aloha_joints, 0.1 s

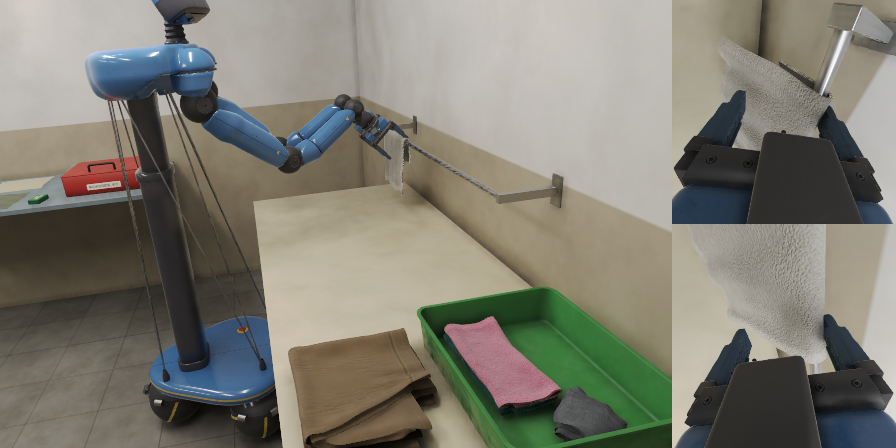R joints -20 45 76 -15 -79 -71, 777 -20 279, 71 -1 -70, 70 -1 71, 90. L joints -5 41 85 -3 -80 94, 781 162 280, 71 -1 -70, 70 -1 71, 90. Torso joints 647. Base. Camera 164 -1812 702, 18 92 -36, 97 -22 -7
[-0.095, 0.711, 1.487, -0.057, -1.404, 1.638, 0.96, -0.354, 0.789, 1.332, -0.267, -1.371, -1.247, 0.96, 0.647, 0.000, 0.000, 0.000]

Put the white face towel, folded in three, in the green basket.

[-0.094, 0.710, 1.489, -0.056, -1.411, 1.637, 0.95, -0.354, 0.788, 1.334, -0.267, -1.376, -1.248, 0.95, 0.647, 0.000, 0.000, 0.000]
